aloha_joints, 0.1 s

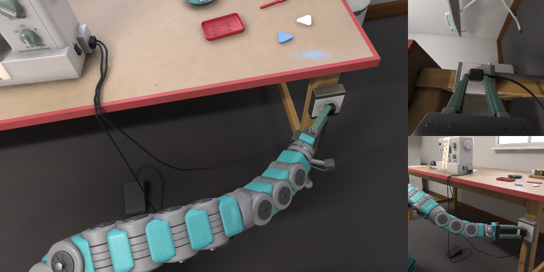R joints -15 18 30 14 104 12 -56, 923 -217 560, 100 4 0, 0 1 -100, 35. Torso joints 102. Camera 291 -388 1379, 38 42 -82, 61 -78 -12
[-0.257, 0.316, 0.522, 0.239, 1.822, 0.214, -0.971, 0.44, 0.102]

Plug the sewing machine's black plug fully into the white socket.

[-0.228, 0.313, 0.513, 0.245, 1.798, 0.218, -0.957, 0.00, 0.102]
